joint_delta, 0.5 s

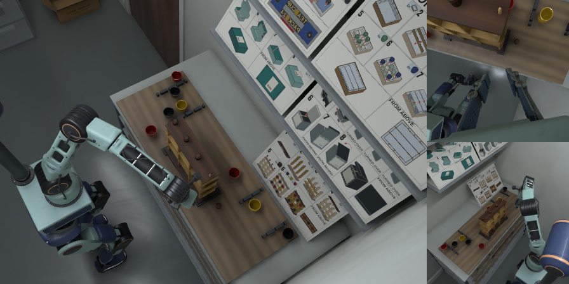R joints 5 24 -55 98 34 71 81, 398 -312 260, 19 11 -98, 49 -87 -1, 42. Torso joints 373. Base. Camera 151 -699 1744, 28 32 -90, 84 -54 7

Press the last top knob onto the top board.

R583660585420607448469500 B500500500
